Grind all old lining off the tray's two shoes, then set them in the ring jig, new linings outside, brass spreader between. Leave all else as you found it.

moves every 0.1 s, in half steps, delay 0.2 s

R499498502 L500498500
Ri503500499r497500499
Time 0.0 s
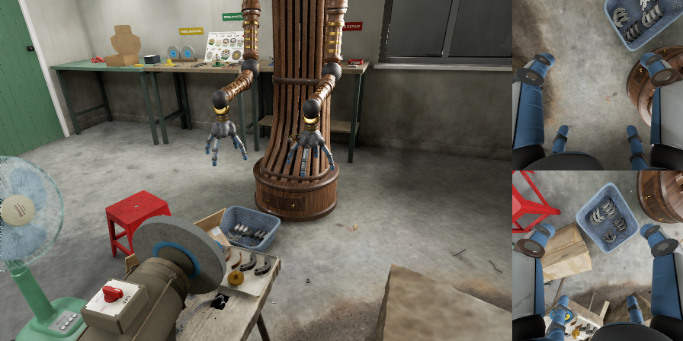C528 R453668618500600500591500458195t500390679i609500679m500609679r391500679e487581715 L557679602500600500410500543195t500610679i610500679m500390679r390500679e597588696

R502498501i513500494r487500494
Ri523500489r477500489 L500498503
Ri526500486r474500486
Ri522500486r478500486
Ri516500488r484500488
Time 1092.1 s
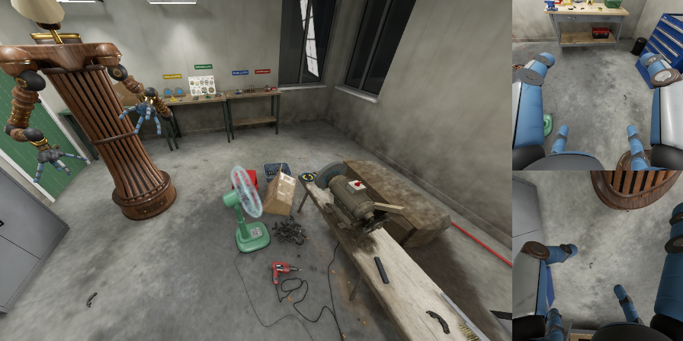C537 R148680493502600495591496459106t500437679i646500657m500563679r360500663e055622544 L308606519500550413435434462195t500610679i610500679m500390679r390500679e282638655

B501481500
B501485500
B501488500
B501492500
B501495500
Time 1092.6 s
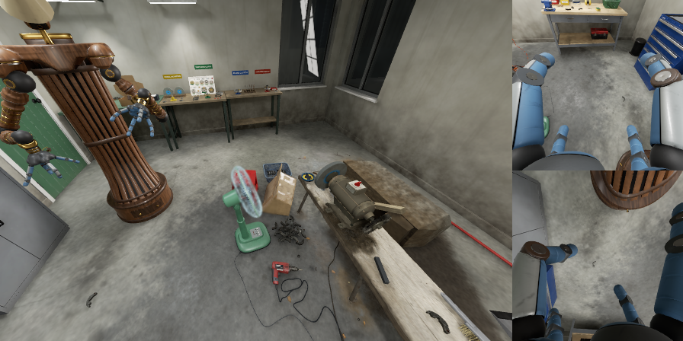C537 R141680486502600495591496459106t500437679i646500657m500563679r360500663e048622537 L301606512500550413435434462195t500610679i610500679m500390679r390500679e275638648

B501497500
B505495500
B511490500
B518483500
B524477500
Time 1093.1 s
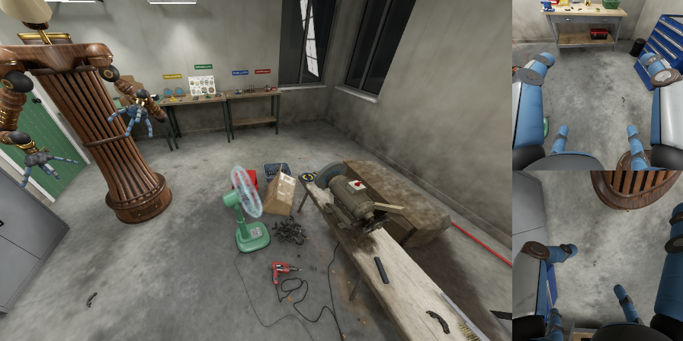C537 R140679483502600494591496459106t500437679i646500657m500563679r360500663e047622533 L300606509500549413435434462195t500610679i610500679m500390679r390500679e274638644

B530472500
B536467500
B540462500
B543459500
B546456500
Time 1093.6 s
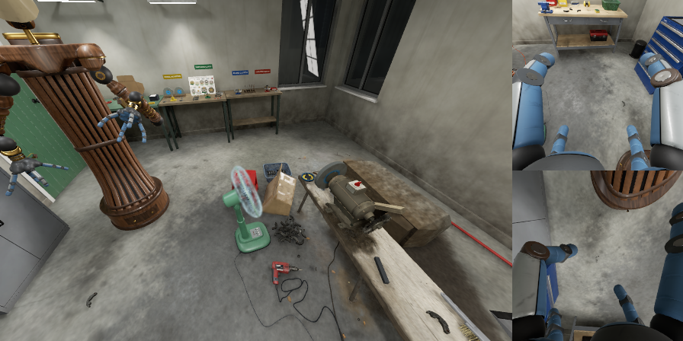C537 R139680458502600495591496459106t500437679i646500657m500563679r360500663e046623509 L299606485500550413435434462195t500610679i610500679m500390679r390500679e273638621

B549454500
B550453500
B550452500
B550453500
B549454500
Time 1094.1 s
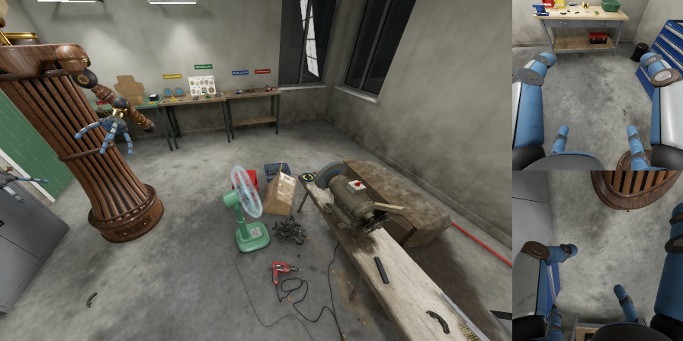C537 R137680422502600495591496459106t500437679i646500657m500563679r360500663e044623473 L297606448500550413435434462195t500610679i610500679m500390679r390500679e271638585

B547456500
B543459500
B539463500
B535467500
B530472500
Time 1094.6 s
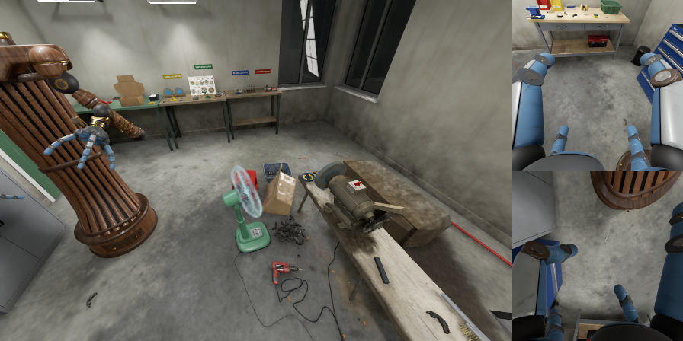C537 R135680388502600495591496459106t500437679i646500657m500563679r360500663e042622439 L295606414500550413435434462195t500610679i610500679m500390679r390500679e269638551

B524477500
B518483500
B511490500
B505496500
hold
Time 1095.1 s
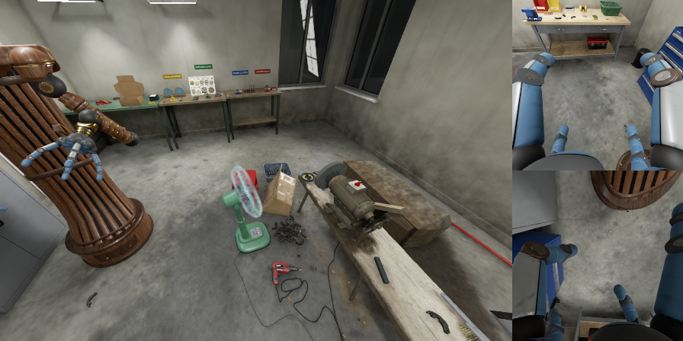C537 R134680371502600495591496459106t500437679i646500657m500563679r360500663e041622423 L294606397500550413435434462195t500610679i610500679m500390679r390500679e268638534

hold
hold
hold
R519548494502512499500
R539596489502524499500
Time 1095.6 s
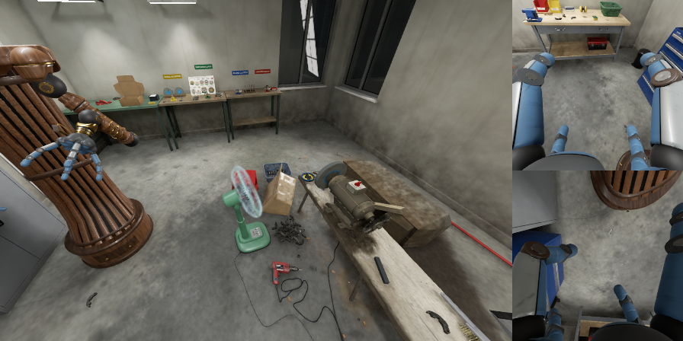C537 R134680372502600495591496459106t500437679i646500657m500563679r360500663e041622422 L294606398500550413435434462195t500610679i610500679m500390679r390500679e268638534

R547614490502528499500e558552508
R547612490500526500500e557546506
R547612490499526498500e560546509
R547612490499528498500e565546510
R547614489499528498500e568544509
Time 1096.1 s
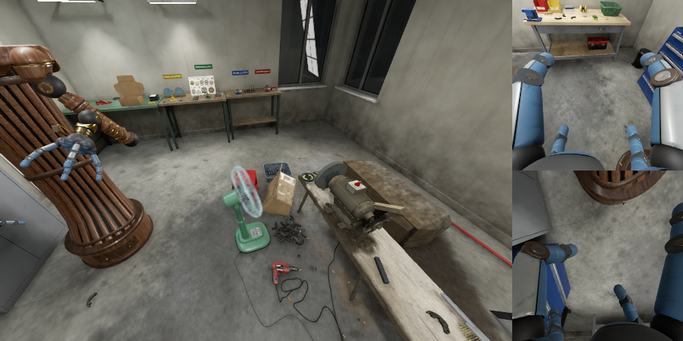C537 R146709368501600497579497439106t500437679i646500657m500563679r360500663e056635424 L294606398500550413435434462195t500610679i610500679m500390679r390500679e268638534

R547612489499528498500e573540509
R547612489502528499500e577538508
R547612489502528499500e580538507
R547612489499526498500e584536505
R547612489499526498500e589532506
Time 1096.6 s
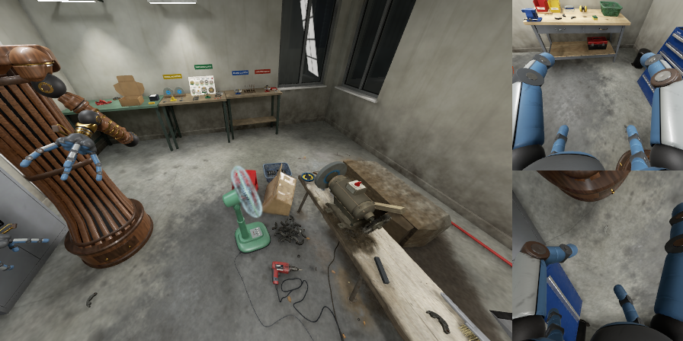C537 R160743364500600499558499418106t500437679i646500657m500563679r360500663e077647426 L294606398500550413435434462195t500610679i610500679m500390679r390500679e268638534

R545612489500528500500e596528504
R544612487498528501500
R544608487497526499500
R542602488499526498500
R539592489500524500500
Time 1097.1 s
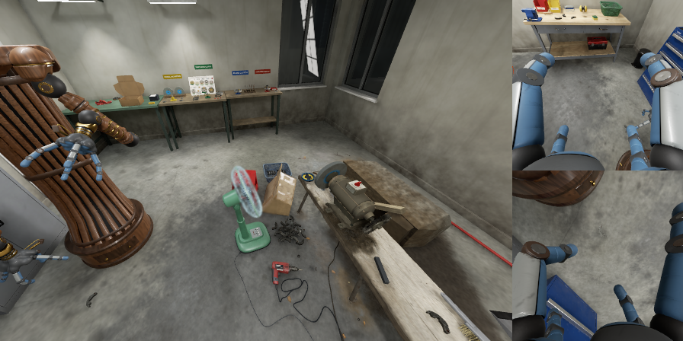C537 R171771361500600500538500407106t500437679i646500657m500563679r360500663e105654427 L294606398500550413435434462195t500610679i610500679m500390679r390500679e268638534

R533580491498520501500
R529572492498518501500
R520548496498512501500
R510518499
hold
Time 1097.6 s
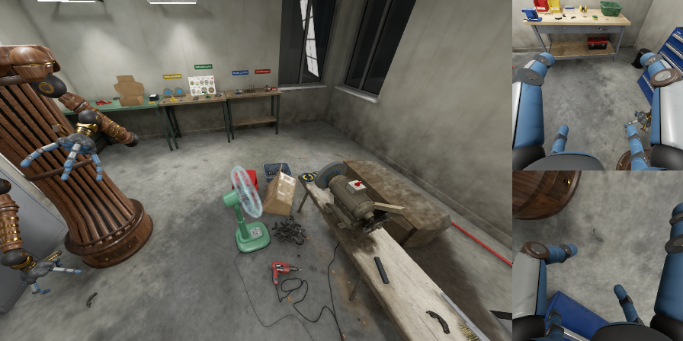C537 R180792359500600501521501402106t500437679i646500657m500563679r360500663e136654425 L294606398500550413435434462195t500610679i610500679m500390679r390500679e268638534

hold
hold
hold
R498498501
R497496503
R495496504
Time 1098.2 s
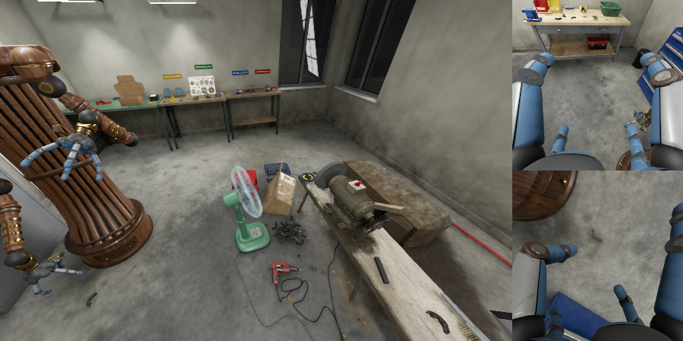C537 R180792359500600500521500402106t500437679i646500657m500563679r360500663e136654425 L294606398500550413435434462195t500610679i610500679m500390679r390500679e268638534

hold
hold
hold
R498500501
R498504501e504506501 L496504501
R498512501e504514501 L496512501e502512499
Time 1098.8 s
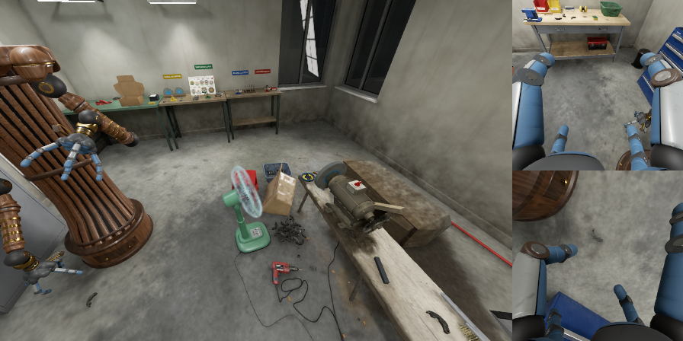C537 R180792360500600500521500402106t500437679i646500657m500563679r360500663e135654425 L294606398500550413435434462195t500610679i610500679m500390679r390500679e268638534

R500520500e504522499 L498518501e504520499
R500526500e504528499 L498524501e504526499
R500534500e502534499 L496532501e502534499
R498540501e504540499 L496540501e499540498
R498546501e509540497 L498546501e497544499
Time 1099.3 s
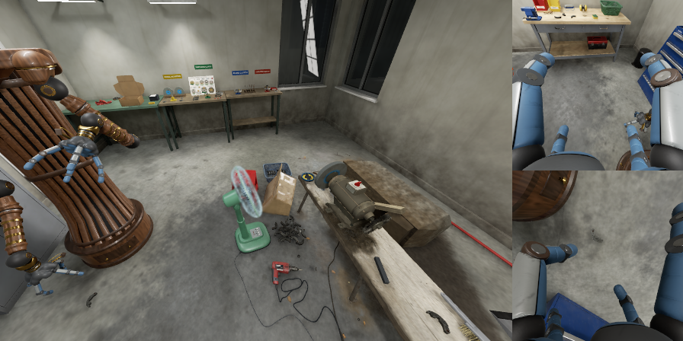C537 R180798360500600500521500402106t500437679i646500657m500563679r360500663e135661425 L294613398500550413435434462195t500610679i610500679m500390679r390500679e267645534

R498552501e517538494 L498552501e491548499
R498550501e515538495 L498548501e493546498
R500542500e506540498 L496542499e501542497
R500538500e500542500 L496538499e506538498
R498538501e500542500 L496538501e506540498
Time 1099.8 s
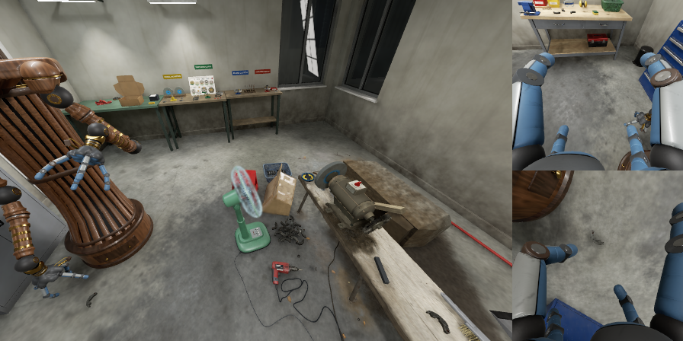C537 R180812360500600500521500402106t500437679i646500657m500563679r360500663e137672424 L294626398500550413435434462195t500610679i610500679m500390679r390500679e266657534

R498540501e503542501 L496538501e504540499
R500542500e504542499 L498540501e502542499
R500542500e504542499 L497542499e502542499
R500540500e500542500 L497540499e504540499
R501540502e502542499 L496540501e502540499
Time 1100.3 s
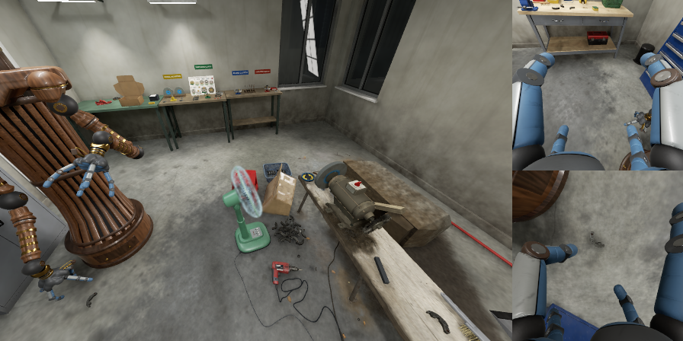C537 R180822360500600500521500402106t500437679i646500657m500563679r360500663e137683424 L294636398500550413435434462195t500610679i610500679m500390679r390500679e266669534

R498540501e502540499 L496540501e502540499
R498538501e503540501 L498538501e504540499
R498540501e504540499 L498540501e502540499
R500540500e504540499 L498540501e502540499
R500538500e502542499 L498538501e504540499
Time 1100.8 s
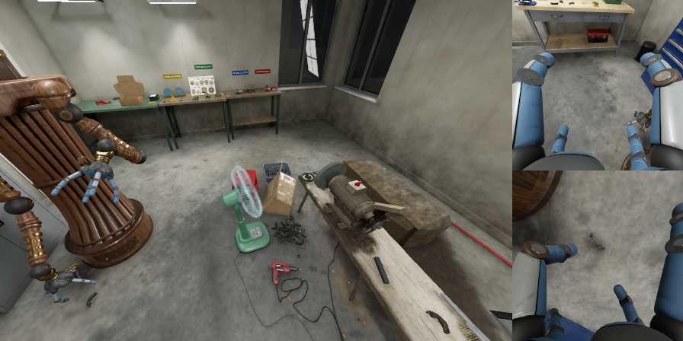C537 R180833360500600500521500402106t500437679i646500657m500563679r360500663e137695424 L294648398500550413435434462195t500610679i610500679m500390679r390500679e266680534

R500540500e502542499 L496540501e502540499
R500540500e502542499 L496538501e502540499
R500540500e504540499 L498540501e502540499
R498542501e506540498 L497542499e499540498
R498540501e502540499 L498538501e502540499
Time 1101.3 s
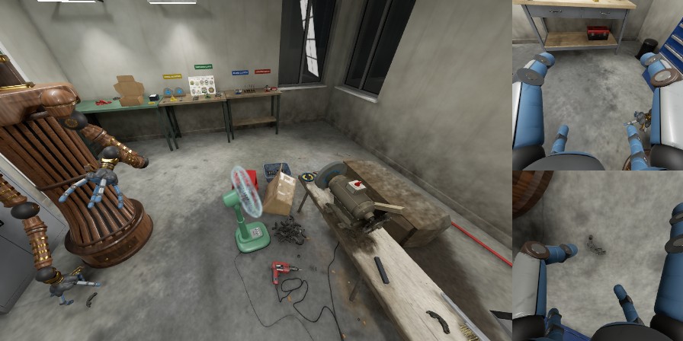C537 R180846360500600500521500402106t500437679i646500657m500563679r360500663e137706424 L294660398500550413435434462195t500610679i610500679m500390679r390500679e266692534

R500538500e500540500 L498538501e504540499
R500540500e500542500 L496538501e504540499
R500542500e504542499 L496540499e502542499
R498542501e504542499 L498542501e500542500
R500540500e502540499 L498542501e500542500
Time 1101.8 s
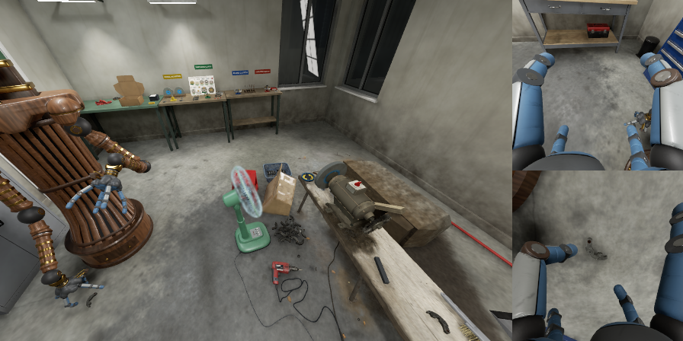C537 R180856360500600500521500402106t500437679i646500657m500563679r360500663e137718424 L294670398500550413435434462195t500610679i610500679m500390679r390500679e266703534

R500540500e500542500 L498538501e504540499
R498540501e502542499 L498538501e504540499
R498540501e503540501 L498540501e502540499
R500538500e500540500 L498538501e502540499
R502534499e494542502 L498532501e508536499
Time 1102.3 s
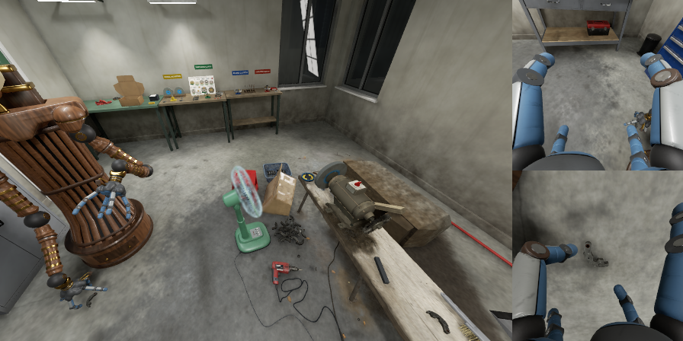C537 R179869360500600500521500402106t500437679i646500657m500563679r360500663e137729424 L294683398500550413435434462195t500610679i610500679m500390679r390500679e266714534

R500528500e487542504 L498526501e515532499
R500520500e493530504 L498518501e510522499
R499512503e501514502 L498510501e504512499
hold
hold
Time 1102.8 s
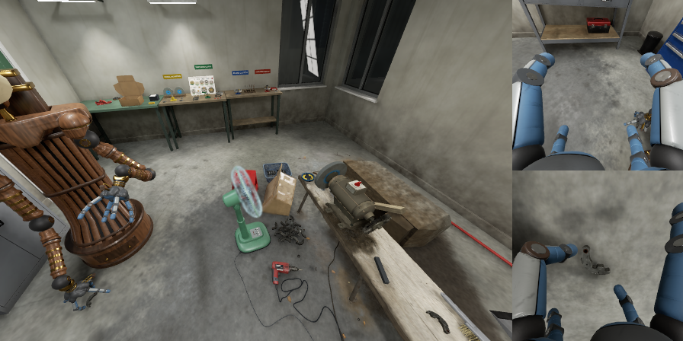C537 R180875360500600500521500402106t500437679i646500657m500563679r360500663e135738425 L294690398500550413435434462195t500610679i610500679m500390679r390500679e268722534

hold
R497520499499502498500
R496538501
R499540503500502500500 L497500499
R500534500
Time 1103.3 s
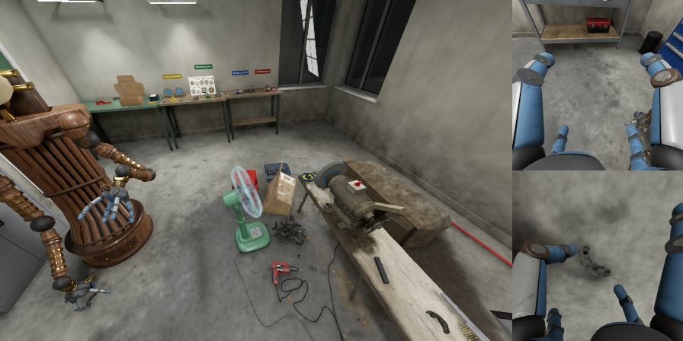C537 R179880360501600500520500402106t500437679i646500657m500563679r360500663e139737423 L294690398500550413435434462195t500610679i610500679m500390679r390500679e268722534

R498530501
R500524500
R502512499
R502502499
hold
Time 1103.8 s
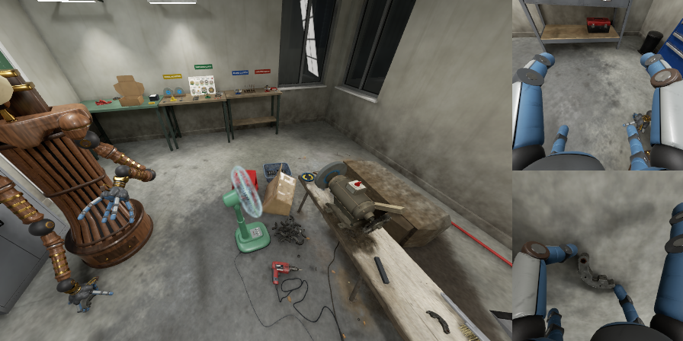C537 R180887360500600500520500402106t500437679i646500657m500563679r360500663e148734414 L294690398500550413435434462195t500610679i610500679m500390679r390500679e268722534

hold
R499498503t500505500m500495500
hold
R501498502t500506500m500495500
Rt500506500m500495500
Rt500506500m500495500
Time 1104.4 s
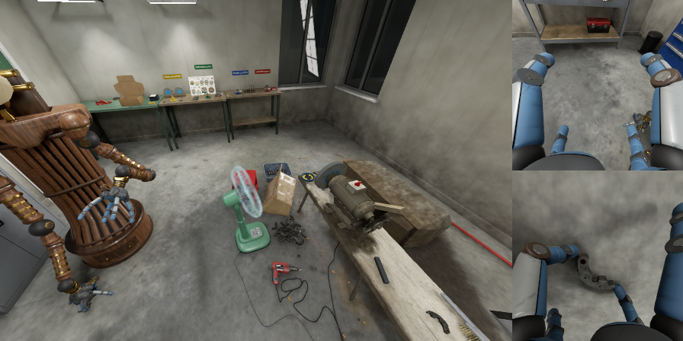C537 R179887360500600500520500402098t500441679i646500657m500559679r360500663e148734415 L294690398500550413435434462195t500610679i610500679m500390679r390500679e268722534

Rt500506500m500499500
Rt500505498i499500501m500492498
Rt500516495i494500505m500476493r497500498
Rt500526490i492500506m500461485r501500501
Rt500529489i492500506m500457483r505500504
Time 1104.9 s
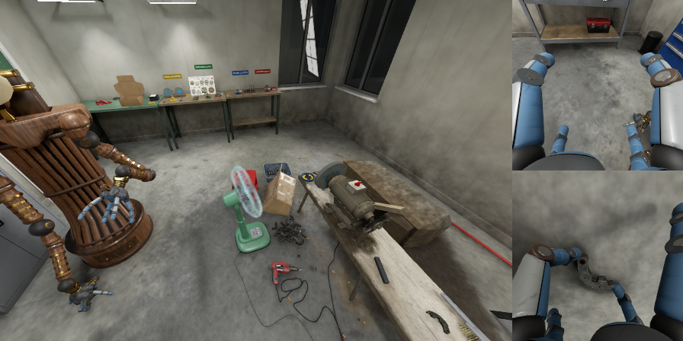C537 R180887360500600500520500402090t500447679i646500658m500557679r360500663e148734415 L294690398500550413435434462195t500610679i610500679m500390679r390500679e268722534

Rt500529489i492500506r508500506
Ri492500506r508500506
Ri492500505r506500504
Ri492500505r507500504
Ri492500505r506500504
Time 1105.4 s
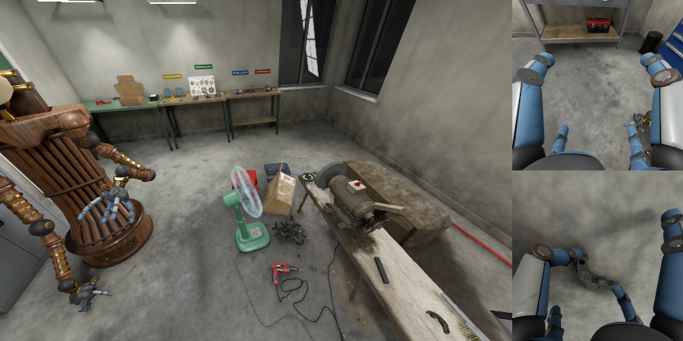C537 R180887360500600500520500402087t500448678i633500667m500555678r367500668e148734415 L294690398500550413435434462195t500610679i610500679m500390679r390500679e268722534

Ri492500505r506500504
R498496501i491500505r507500504
R498480501i491500504r503500502
R498458501
R497436499i496500502r501500500
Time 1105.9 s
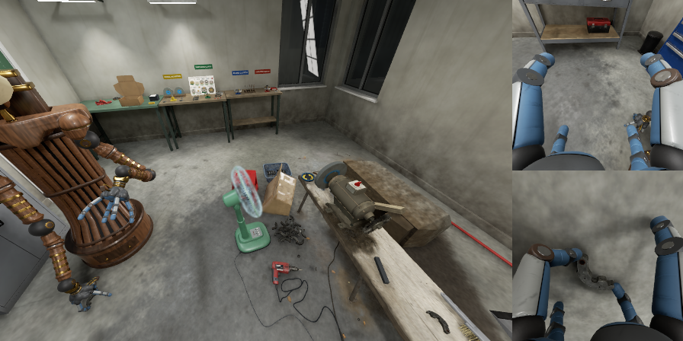C537 R179887360500600500519500402087t500448678i621500674m500555678r376500674e146735417 L294690398500550413435434462195t500610679i610500679m500390679r390500679e268722534

R499422498r500500499
R502412499
R502402499r503500501
R500396500r506500503
R499394503
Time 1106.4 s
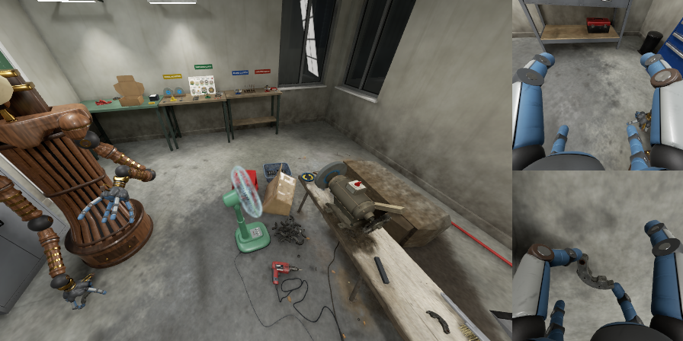C537 R180867360500600499520499402087t500448678i616500677m500555678r377500674e122739427 L294690398500550413435434462195t500610679i610500679m500390679r390500679e268722534

R499414503r505500502
R498456501
R497488499
R500500500
hold
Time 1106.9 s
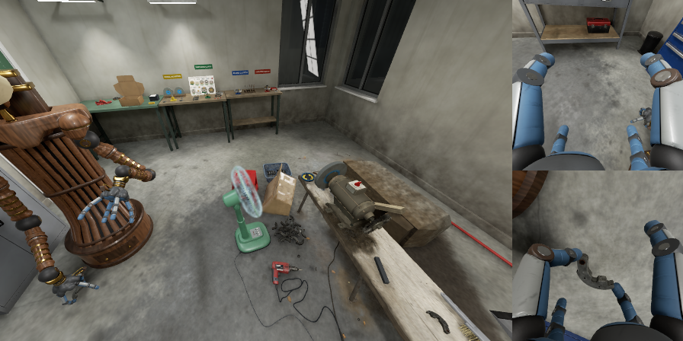C537 R179847360500600500520500402087t500448678i616500677m500555678r384500677e109739427 L294690398500550413435434462195t500610679i610500679m500390679r390500679e268722534

hold
hold
R498494501e506498506 L498496501
R500488500e506492506 L498488501e502490499
R499480498e504482501 L498480501e502482499
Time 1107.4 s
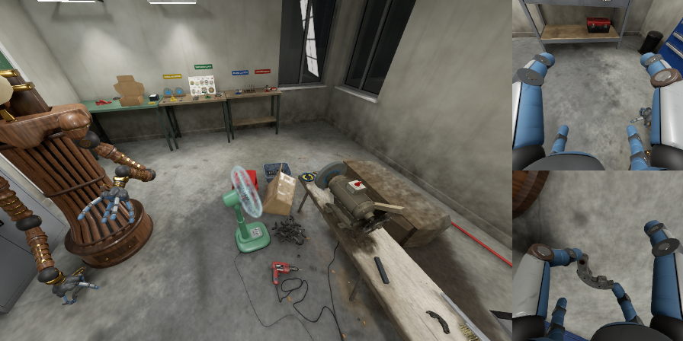C537 R180847360500600500520500402087t500448678i616500677m500555678r384500677e110738428 L294690398500550413435434462195t500610679i610500679m500390679r390500679e268722534

R500474500e502474499 L498474501e500474500
R498466501e503466501 L498468501e498468501
R498460501e503462501 L498460501e500460500
R500454500e500458500 L498452501e504456499
R500448500e498458501 L498446501e510454499
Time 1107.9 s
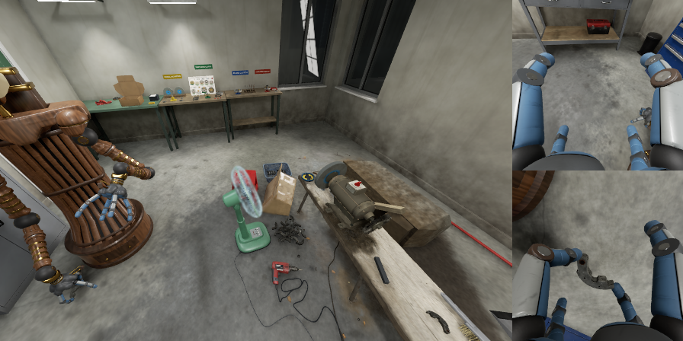C537 R179839360500600500520500402087t500448678i616500677m500555678r384500677e110731428 L294682398500550413435434462195t500610679i610500679m500390679r390500679e268714534

R500446500e498460501 L498448501e510454499
R498454501e500460500 L496454501e504458499
R500460500e504460499 L498458501e500460500
R500460500e504460501 L498460501e500460500
R500460500e504460501 L499462503e498462501
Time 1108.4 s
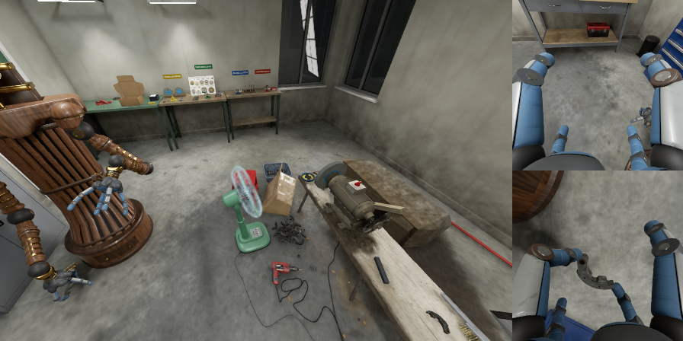C537 R179826360500600500520500402087t500448678i616500677m500555678r384500677e109720428 L294669398500550413435434462195t500610679i610500679m500390679r390500679e270702534

R498458501e502460499 L499458503e499460498
R499460503e503460501 L498458501e499460498
R498458501e503460501 L497458499e502458499
R500458500e504460499 L498458501e500460500
R500458500e504460499 L498460501e497460499
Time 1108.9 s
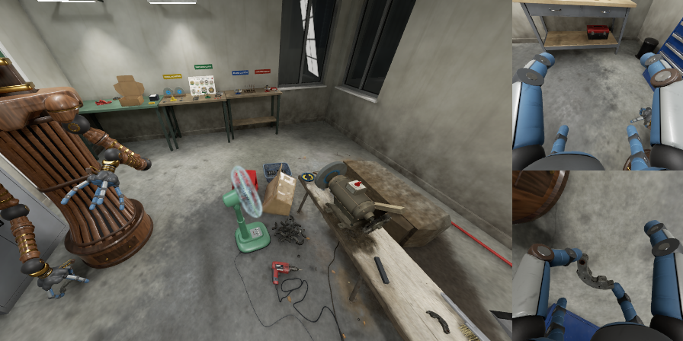C537 R179815360500600500520500402087t500448678i616500677m500555678r384500677e109709428 L294658398500550413435434462195t500610679i610500679m500390679r390500679e269691534

R500456500e502460499 L498458501e500458500
R498456501e503460501 L498456501e502458499
R498460501e504460501 L496458501e500460500
R500460500e504460501 L496460501e497460499
R500456500e502460499 L498456501e502458499
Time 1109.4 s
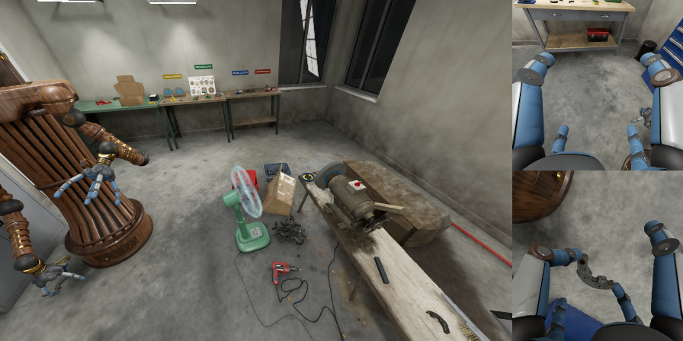C537 R179804360500600500520500402087t500448678i616500677m500555678r384500677e109698428 L294647398500550413435434462195t500610679i610500679m500390679r390500679e269680534

R498456501e502460499 L498456501e502458499
R498460501e504460501 L498460501e500460500
R500458500e504460501 L498458501e500460500
R500458500e504460499 L498458501e499460498
R498458501e502460499 L496458501e502458499
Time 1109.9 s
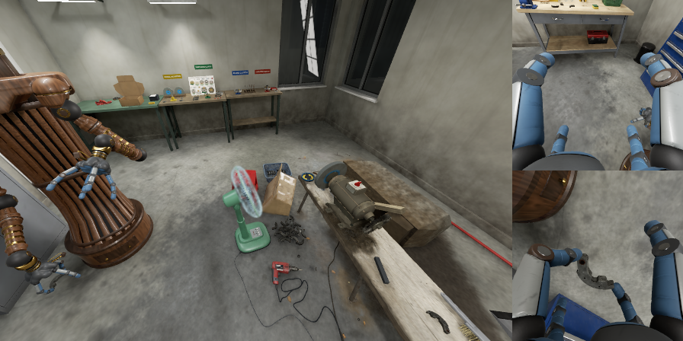C537 R180793360500600500520500402087t500448678i616500677m500555678r384500677e109687428 L294636398500550413435434462195t500610679i610500679m500390679r390500679e269669534

R498458501e502460499 L498458501e502458499
R498456501e503460501 L498456501e502458499
R500458500e504460501 L498458501e499460498
R500460500e504460501 L496460501e499460498
R500458500e504460499 L496458501e500460500
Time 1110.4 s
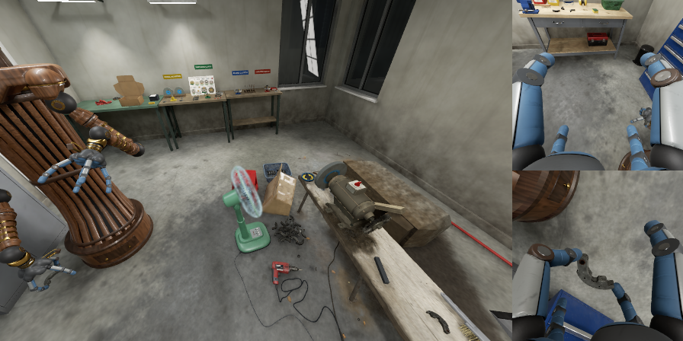C537 R180781360500600500520500402087t500448678i616500677m500555678r384500677e109675428 L294624398500550413435434462195t500610679i610500679m500390679r390500679e269658534

R498458501e502460499 L498458501e500458500
R498458501e503458501 L498458501e500458500
R498456501e503458501 L498456501e502458499
R500456500e504458501 L496456501e501458497
R498460501e506460500 L496462501e497460499
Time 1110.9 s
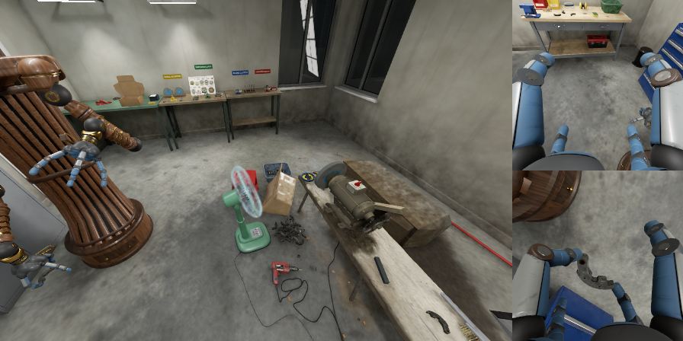C537 R180771360500600500520500402087t500448678i616500677m500555678r384500677e109664428 L294614398500550413435434462195t500610679i610500679m500390679r390500679e269647534

R498468501e508460499 L498468501e492464501
R498476501e508468499 L498476501e492472501
R501484502e506482500 L498484501e497484499
hold
hold
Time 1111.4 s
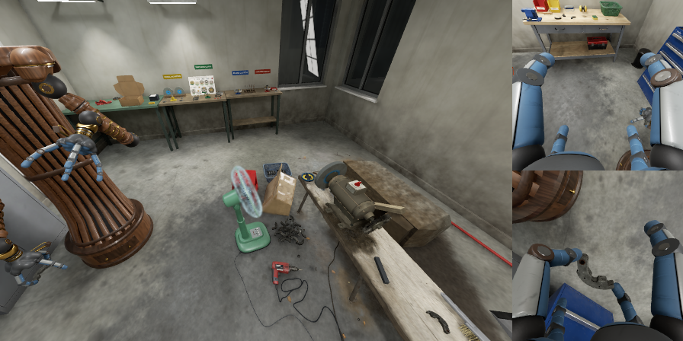C537 R180764360500600500520500402087t500448678i616500677m500555678r384500677e110655428 L294607398500550413435434462195t500610679i610500679m500390679r390500679e267639534

L496496501
hold
R498496501
R496492501500498500500
R482452508498486501500
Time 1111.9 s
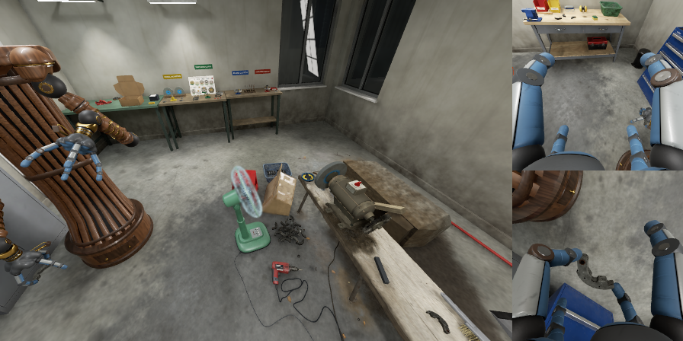C537 R180764360500600500520500402087t500448678i616500677m500555678r384500677e110655428 L294606398500550413435434462195t500610679i610500679m500390679r390500679e268639534

R463402517497470499500
R451374523497460499500
R448368526500458500500e396472491
R449368525500458500500e406470485
R451370523498458501500e415468486
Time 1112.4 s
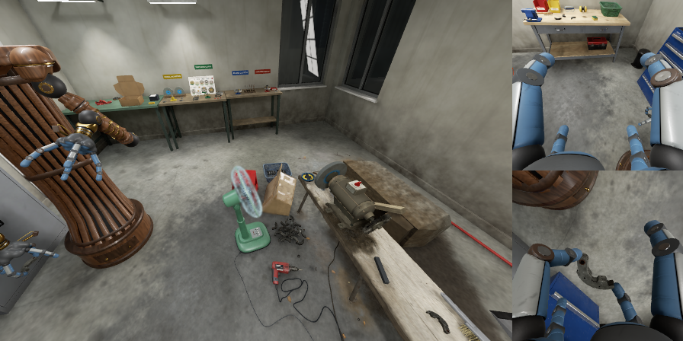C537 R171739365501600498545498411087t500448678i616500677m500555678r384500677e087651427 L294606398500550413435434462195t500610679i610500679m500390679r390500679e267639534

R451370523498458501500e422468486
R449368525501458502500e428464482
R449368525499458503500e434462480
R451370523499458503500e438462479
R449370524499458503500e444462477
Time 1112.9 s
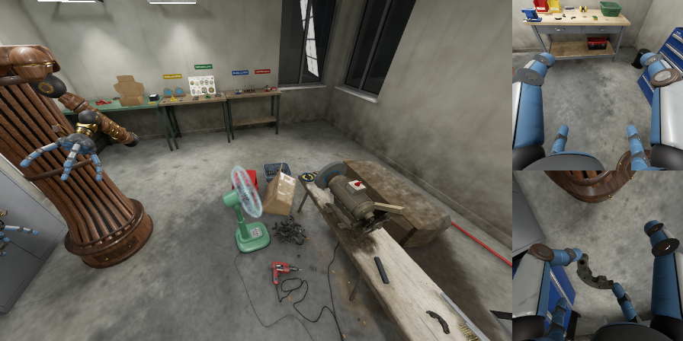C537 R158704371502600496576496435087t500448678i616500677m500555678r384500677e065640424 L294606398500550413435434462195t500610679i610500679m500390679r390500679e267638534

R451372525499458503500e447464475
R466414518499472503500
R485466507
hold
hold
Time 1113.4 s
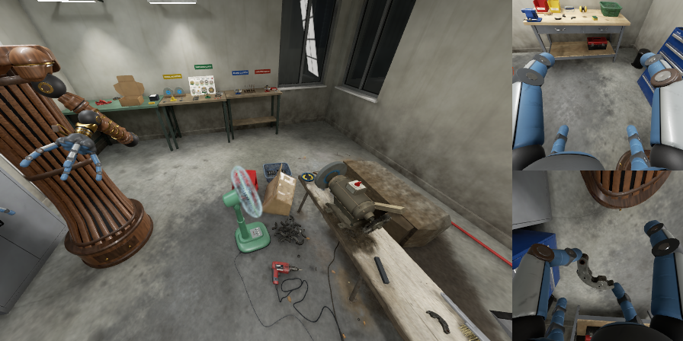C537 R148679376502600494591496459087t500448678i616500677m500555678r384500677e053633419 L294606398500550413435434462195t500610679i610500679m500390679r390500679e268638534

B499501500
B495505500
B489511500
B482517500
L501496510 B475524501
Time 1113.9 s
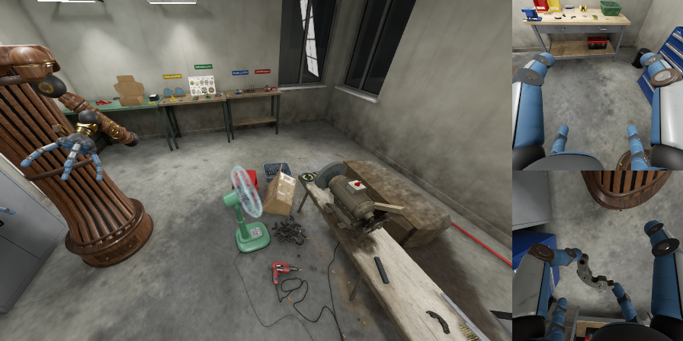C537 R148679379502600495591496459087t500448678i616500677m500555678r384500677e054633422 L294607401500550413435434462195t500610679i610500679m500390679r390500679e268638537

B469529501
B464534501
B460538501
B457542501
B454544501
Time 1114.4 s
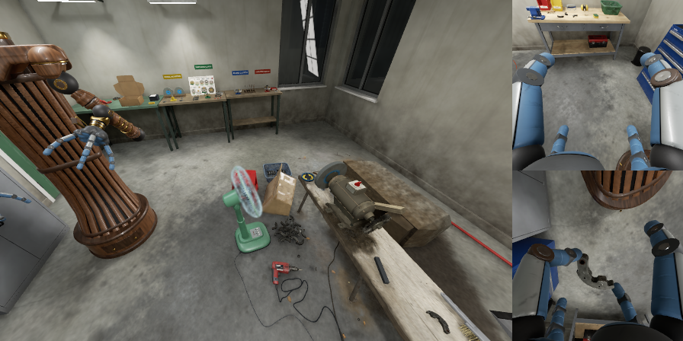C537 R150679406502600495591496459087t500448678i616500677m500555678r384500677e055633446 L296606429500550413435434462195t500610679i610500679m500390679r390500679e269638561

B452546501
B450548501
B450548501
B451547501
B453546501
